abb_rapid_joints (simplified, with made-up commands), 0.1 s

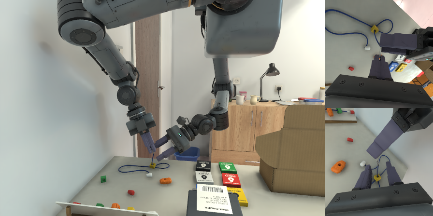R joints -13 31 -77 110 51 -15 147, 254 -9 72, 80 39 -46, 60 -56 57, 40. L joints 77 9 -115 99 -68 7 -75, 264 29 100, -40 5 -92, -89 -27 37, 3. Torso joints 536. Base. Camera 104 740 380, 17 -97 -18, -99 -17 0
T_ROB_R: MoveAbsJ [-12.8,30.6,-77.2,109.9,51.2,-15.1,146.6], v10, fine, tool0;
T_ROB_R: g_MoveTo 39.7;
T_ROB_L: MoveAbsJ [77.2,8.8,-115.1,98.6,-68.4,6.8,-75.5], v10, fine, tool0;
T_ROB_L: g_MoveTo 3.3;
Set_torso [535.8];
Set_base [0.0,0.0,0.0];

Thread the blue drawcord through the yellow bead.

T_ROB_L: g_MoveTo 0.1;
